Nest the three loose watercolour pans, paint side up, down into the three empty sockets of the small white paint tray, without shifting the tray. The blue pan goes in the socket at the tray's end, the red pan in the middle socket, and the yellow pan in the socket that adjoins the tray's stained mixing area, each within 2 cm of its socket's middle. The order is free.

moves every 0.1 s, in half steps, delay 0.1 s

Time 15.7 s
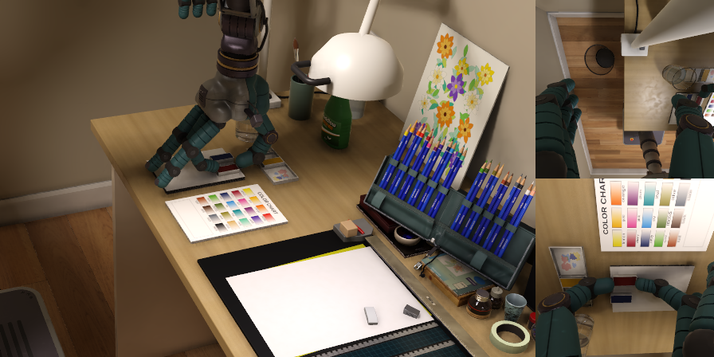C532 R499753662497600498411497455040t500465709i537664706m500533712r463658712e480581594 L486707749500600500543500410201t500620732i537383734m500383734r463383734e410543716

Ri500493506r500501499
Ri500493506m500498499
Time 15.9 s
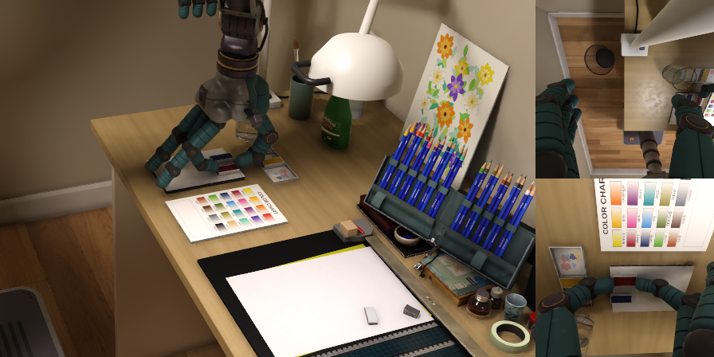C532 R499753662497600498411497455040t500464708i537662708m500533711r463660711e480581594 L486707749500600500543500410201t500620732i537383734m500383734r463383734e410543716

Ri500495504r500498502
Ri500496503r500496503
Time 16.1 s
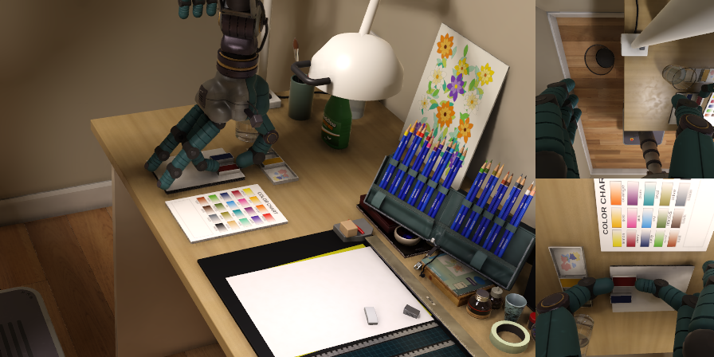C532 R499753662497600498411497455040t500463708i537658712m500532710r463659711e480581594 L486707749500600500543500410201t500620732i537383734m500383734r463383734e410543716

hold
R498488498m500499500r500499501
